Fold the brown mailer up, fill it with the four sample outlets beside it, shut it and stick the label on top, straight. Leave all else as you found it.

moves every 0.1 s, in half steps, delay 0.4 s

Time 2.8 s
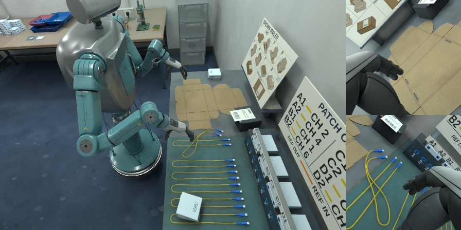C547 R490676375500600500600500497096t515488623i521606624m504606625e402652356 L490668485500600500400500503096t515512623i521394624m504394625e430671520

hold
hold
hold
L502502500
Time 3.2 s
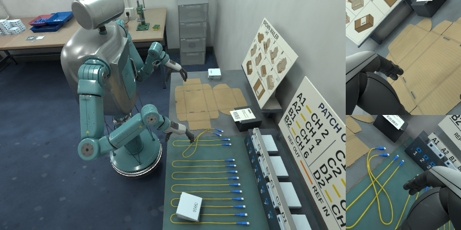C547 R490678375500600500600500497096t515488623i521606624m504606625e402656353 L489671484500600500400500503096t515512623i521394624m504394625e430677517

L508502499501504496500e509500516
L520504500503508494500e522498535
L530508501503510492500e535494553
L538510505503512492500e544488569
L542514514505512495500e554480585
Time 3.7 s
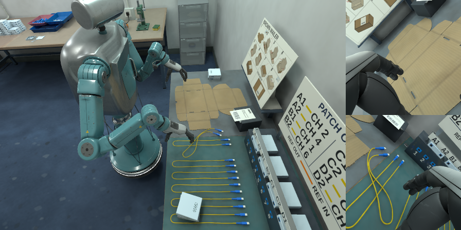C547 R490679375500600500600500497096t515488623i521606624m504606625e402656353 L489671485500600500400500503096t515512623i521394624m504394625e430677517

L548520525505512497500e556468597
L550522540504508501500e554456607
L549520556501502506500e551444611
L546518569500496510500e543436609
